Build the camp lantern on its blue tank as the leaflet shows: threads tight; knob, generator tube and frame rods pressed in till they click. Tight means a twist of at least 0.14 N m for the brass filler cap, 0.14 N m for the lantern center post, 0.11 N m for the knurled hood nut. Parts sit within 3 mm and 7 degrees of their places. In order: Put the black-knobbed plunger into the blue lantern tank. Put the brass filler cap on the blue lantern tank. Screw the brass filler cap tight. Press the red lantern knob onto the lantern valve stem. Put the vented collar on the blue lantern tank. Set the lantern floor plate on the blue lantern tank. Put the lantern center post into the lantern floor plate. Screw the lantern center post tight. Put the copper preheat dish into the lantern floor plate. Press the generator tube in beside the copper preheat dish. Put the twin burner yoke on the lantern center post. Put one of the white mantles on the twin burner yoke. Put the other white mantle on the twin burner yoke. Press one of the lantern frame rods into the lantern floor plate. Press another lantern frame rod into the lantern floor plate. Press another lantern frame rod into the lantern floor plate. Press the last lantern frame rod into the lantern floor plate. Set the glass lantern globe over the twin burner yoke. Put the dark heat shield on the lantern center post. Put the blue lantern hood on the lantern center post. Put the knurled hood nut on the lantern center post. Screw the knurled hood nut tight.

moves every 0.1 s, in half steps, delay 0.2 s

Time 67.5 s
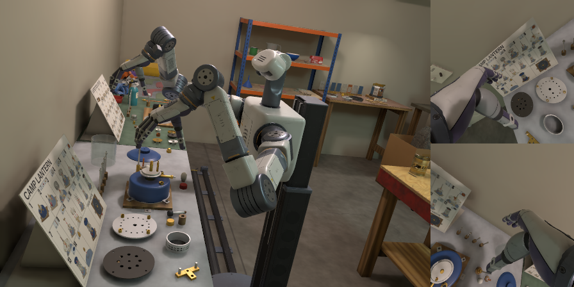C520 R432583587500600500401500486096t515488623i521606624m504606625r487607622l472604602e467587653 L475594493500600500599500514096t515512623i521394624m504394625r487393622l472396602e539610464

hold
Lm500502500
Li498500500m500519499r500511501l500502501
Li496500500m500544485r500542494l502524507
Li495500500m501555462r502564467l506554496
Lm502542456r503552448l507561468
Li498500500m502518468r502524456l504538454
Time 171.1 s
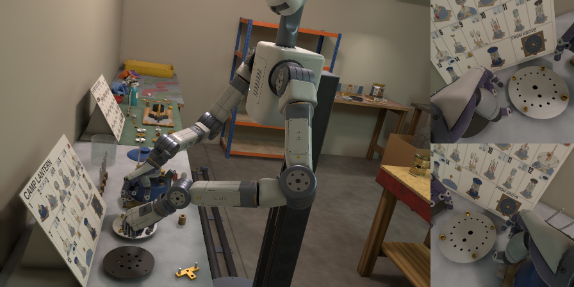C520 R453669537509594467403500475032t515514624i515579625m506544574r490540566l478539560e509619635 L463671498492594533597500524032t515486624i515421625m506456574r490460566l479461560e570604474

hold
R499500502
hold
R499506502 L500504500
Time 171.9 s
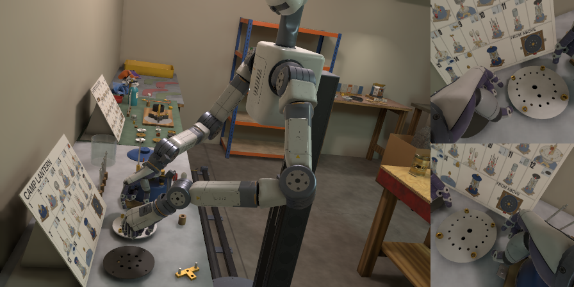C520 R453672538508594467403500475032t515514624i515579625m506544574r490540566l478539560e510620635 L463672498492594533597500524032t515486624i515421625m506456574r490460566l479461560e569605475

R499518502e489492503 L500518500
R500510500e491494501 L500510500
R500504500 L500504500
R501500496 L499500502
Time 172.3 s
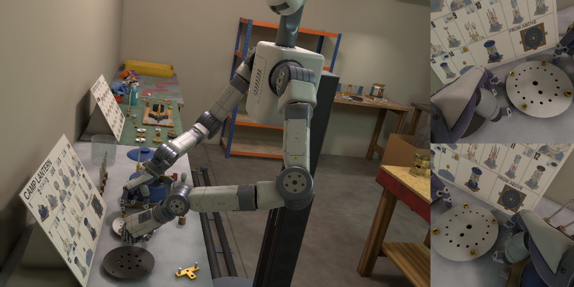C520 R453677538508594467403500475032t515514624i515579625m506544574r490540566l478539560e508618635 L463677498492594533597500524032t515486624i515421625m506456574r490460566l479461560e568607476

R501500490e494496494 L497498508
R503500486e488492492 L496500513
R503500486e486490491 L495500515
R503500491e491492495 L496500511
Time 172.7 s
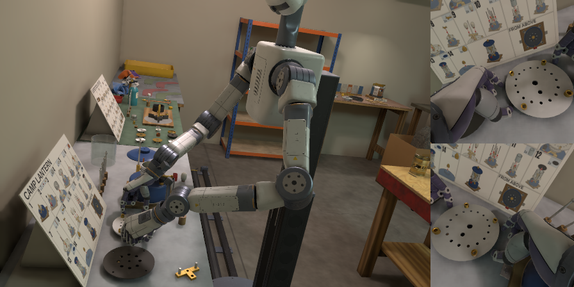C520 R453677537508594467403499475032t515514624i515579625m506544574r490540566l478539560e507618634 L463677499492594533597500524032t515486624i515421625m506456574r490460566l479461560e568608477

hold
hold
hold
R501496496 L501498503t503499501
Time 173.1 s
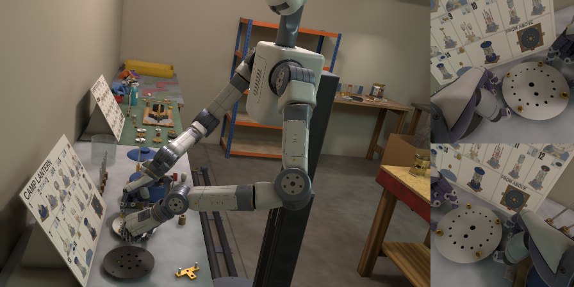C520 R453677536508594467403500475033t514514624i515580625m506544574r490540566l478539560e505617633 L462677501492594533597500524033t513486624i514420625m506456574r490460566l479461560e568608478

R501490496e488492504 L501492503i501501500
R501476498498500499500t502500501e477486511 L501478504
R502458501e475486517 L498460506t503498500
R503440511t503501501 L499440516t504498500
R504428520 L501428528
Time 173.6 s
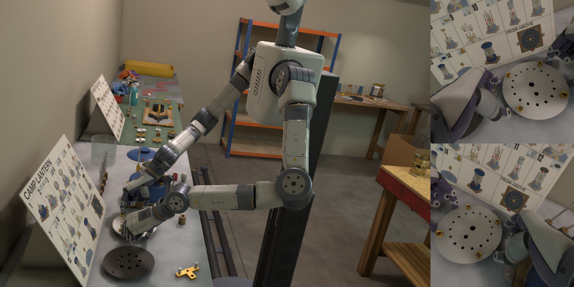C520 R453674536508594467403499475034t513513624i515580625m506544574r490540566l478539560e502615636 L462674501492594532597500524033t513486625i515420625m506456574r490460566l479461560e569607477

R502420530i501498500 L501420536
R502416537t504502500 L501418542t504498500
R503416541e478484547 L501418547t505498500
R504420544e475482549 L502420551i501501501
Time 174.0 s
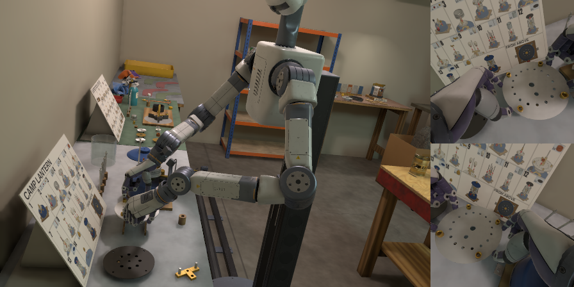C520 R453660541508594467403499475033t514514625i515580625m506544574r490540566l478539560e499613644 L462660506492594532597500524033t514486625i515420625m506456574r490460566l479461560e570605475

R504424550t504501499e483486551 L501424559
R504432558e497494552 L501432568
R502442568t504502499 L502444577i501502500
R505456580i500497500 L501456587502500501500
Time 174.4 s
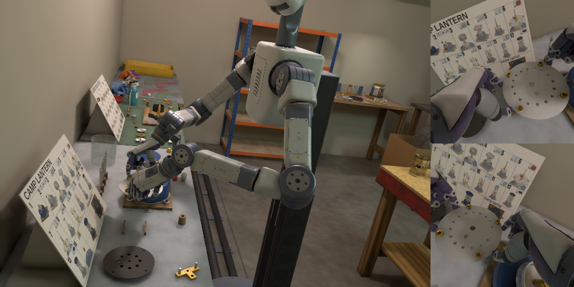C520 R454644551508594467403499476033t514514624i515580625m506544574r490540566l478539560e496611655 L463644516492594532597500525033t514486625i515420626m506456574r490460566l479461560e567606475

R505472586i501497500 L502472594
R504484588t505502500 L502482596t505498499i500502499
R504490590 L503490598i500502499
R506496590t505502501 L503496598
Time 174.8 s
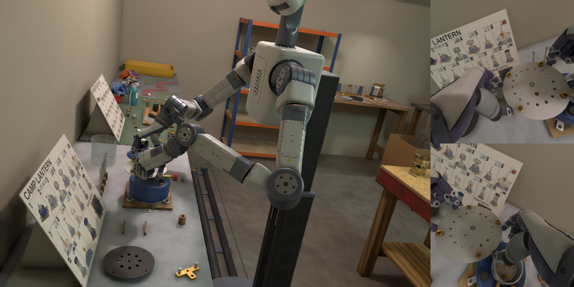C520 R454636568508594467403499475033t514514624i515580625m506544574r490540566l478539560e498609671 L463636533492594532597500525033t515486625i515420626m506456574r490460566l479461560e560613483

R506498589e526472587 L501500597t505498500
R505502586 L502502594
R504516563 L502516570e481522544
R504530533 L501530540t505498501
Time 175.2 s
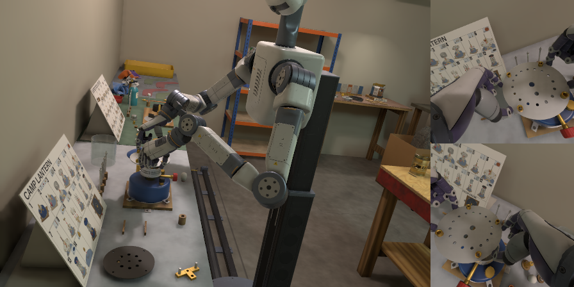C520 R455636587508594467403499475033t515514624i515580625m506544574r490540566l478539560e504604689 L464636552492594533597500525033t515486624i515421625m506456574r490460566l479461560e554620496

R503522509 L501524517
R503508497t504503500i500497500
Lt506497500
hold
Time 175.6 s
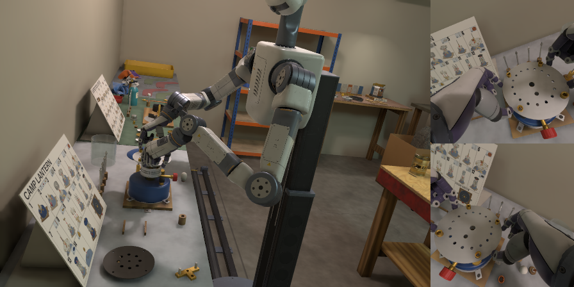C520 R455640594508594467403499475033t515514625i515580625m506544574r490540566l478539560e507603693 L464640559492594533597500525033t515487624i515421625m506456574r490460566l479461560e553622499

hold
Lt506497500
Rt505503500i501497500
Li501502501
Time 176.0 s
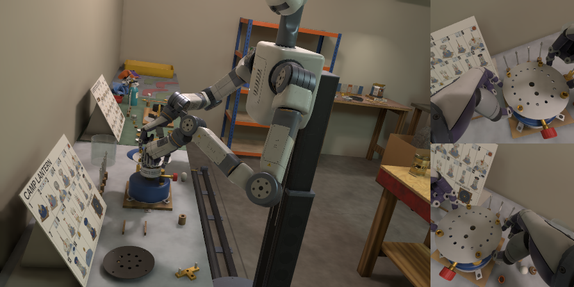C520 R455640594508594467403499475033t515514625i514580625m506544574r490540566l478539560e507603693 L464640559492594533597500525033t515486624i515421625m506456574r490460566l479461560e553622499

L499500504
R503500497 L499502504
R503500497500502500500i502496500 L499502504502500501500
R504502495t505504500 L499504504
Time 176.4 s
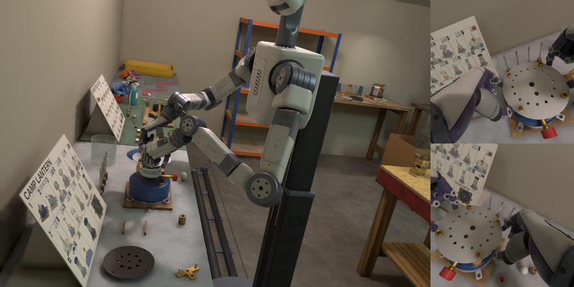C520 R455640594508594467403500475033t515514625i515580625m506544574r490540566l478539560e507603693 L464640559492594533597500525033t515486624i515420626m506456574r490460566l479461560e553622499

R504504493 L499506502i500503499
R504508495 L501510504t506496500
R504510495 L501512504
R504512495t505503499 L500512506
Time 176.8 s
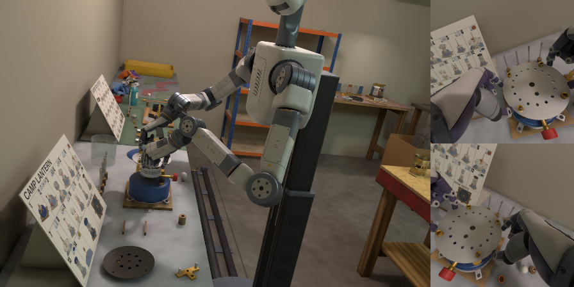C520 R455641594508594467403500476032t515514625i515580626m506544574r490540566l478539560e507604693 L464641559492594533597500524033t515486624i515421626m506456574r490460566l479461560e554622499

R504512495 L501512504
R504514495 L501512504i500501500
R504512495 L499514504
R504512495 L499512504
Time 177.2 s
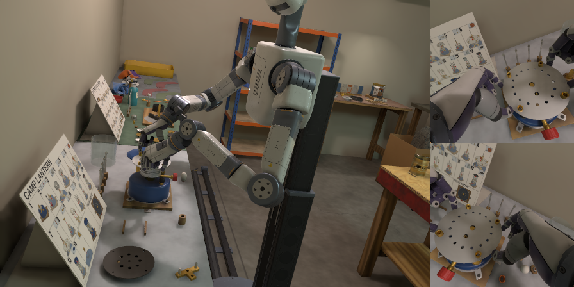C520 R455644594508594467403500476032t515514624i515580626m506544574r490540566l478539560e508605693 L464644559492594533597500524032t515486624i515421625m506456574r490460566l479461560e555622499

R504510495i500496499 L501510504
R504508495t504503500 L501508504i501501500
R502504494
Rt504503501i501496500
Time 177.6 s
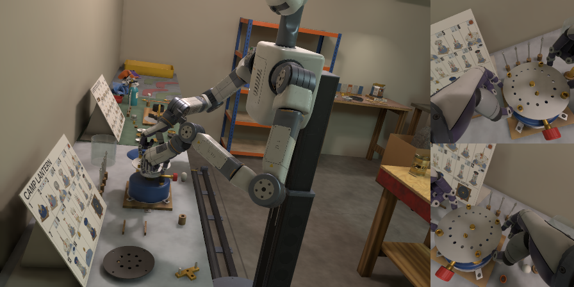C520 R455646594508594467403500476032t515514624i515579625m506544574r490540566l478539560e509605693 L464646559492594533597500524032t515486624i515421625m506456574r490460566l479461560e556622499

hold
L498502506i500501500
hold
hold
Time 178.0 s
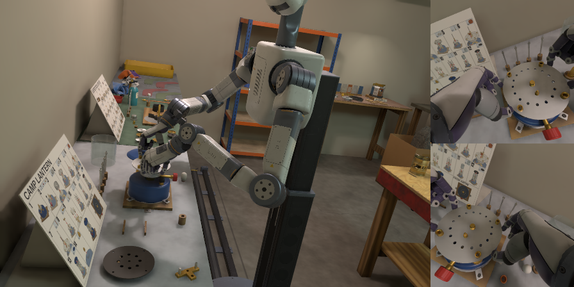C520 R455646594508594467403500476033t515514625i515579625m506544574r490540566l478539560e509605692 L464647559492594533597500524032t515486624i515421625m506456574r490460566l479461560e556622499

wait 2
R503500499t504504500 L502500501
R501500503 L501500498
R501500504i501497500 L501502496
R498500506t503504499 L502502494i500499500
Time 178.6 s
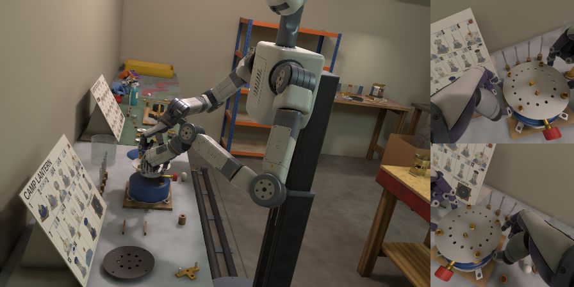C520 R455646594508594467403500476032t516514625i515578625m506544574r490540566l478539560e509605693 L464647559492594533597500524031t516485625i515421625m506456574r490460566l479461560e556622499

R497500508 L503500492t504497499
R497500509i500500501 L501500490t502498499
R497500508t500501500i499502501 Lt500499499
Rt498498500i500503500 L501500496t497501500
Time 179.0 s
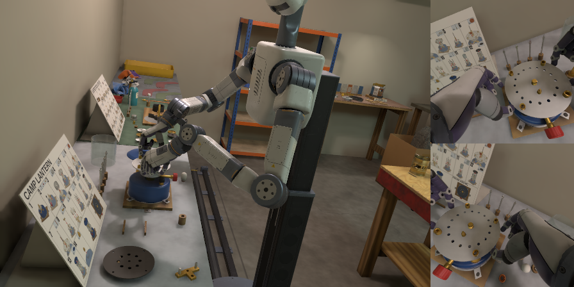C520 R455646596508594467403499476027t519518624i516576625m506544574r490540566l478539560e510605694 L464647557491594533597500524029t520483624i515421625m506456574r490460566l479461560e557622498

Rt497497500i500502499 Lt496503501
Rt497497500 Lt496503501
R499496502t498500500i499499500 L500496500500502500500t498496500i500505500
R501474504502498501500t499507500i500493500m500500499r500500499l501500499 L500474500t499495500
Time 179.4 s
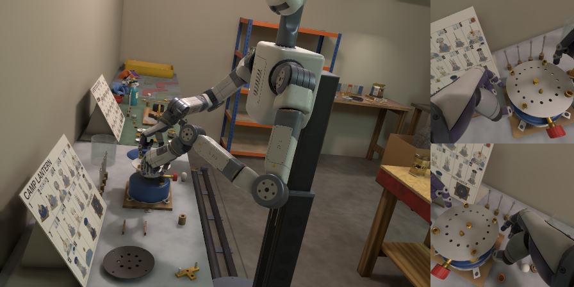C520 R455646596508594467403500476031t516516624i516579625m506544574r490540566l478539560e510604694 L464647557491594533597500525032t516485624i515421625m506456574r490460566l479461560e558621498

R499448515504494501500t500502500i500497500m499500500r501500500l501500500 L498444499500502500500t499495500i500505500
R502428545509482503500t500509499i501492499m500500499r500500499l500500499 L498410499500508500500t500496500i500505500
R503422579515468505500t500498500i500502500m500500501r500500501l500500501e487408576 L499384502500514500500t500496500e440474478
R504418601519460506500 L499368504500518500500i500504499l500500499e423466478
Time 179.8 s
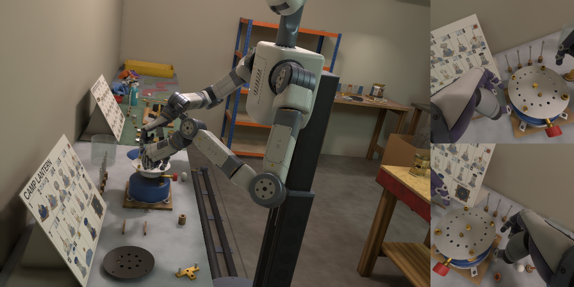C520 R455637600508595470404499471024t515520624i516574625m506544574r490540566l479539559e508599699 L464636556492594534598500522023t515480624i515426625m506456574r490460566l479461560e553620496

R504420607519456506500 L497368509501520498500i500502500e411464489
R505418611518454510500 L488372530501522498500t500495499i500506499m500500499e395462511
R506418609517454512500 L477388556501524498500t499500500i500499501m500501500
R506420608517456512500 L464418589500526500500t500494499i500505499m500500499r500500499
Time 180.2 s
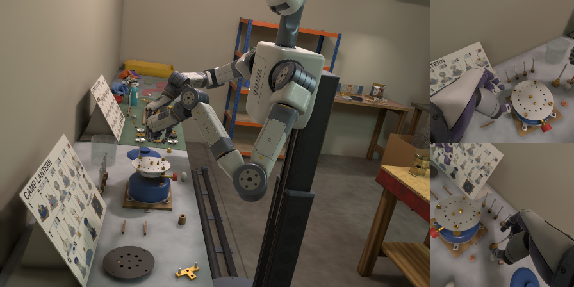C520 R456621622509599486417499444027t515518624i515576625m506544575r490540567l479539560e510576716 L464609559497594535600500509018t515476624i515430625m506456574r490460566l479461559e536613494

R506428601515460511500 L456452612500524500500t500502500i500498500m500500501r500500501l500500501
R505444580509468510500 L450480625500522500500
R502460556506478508500 L449494628500520500500r500500501e420458564
R502480526503488503500 L449502626500518500500e422440544
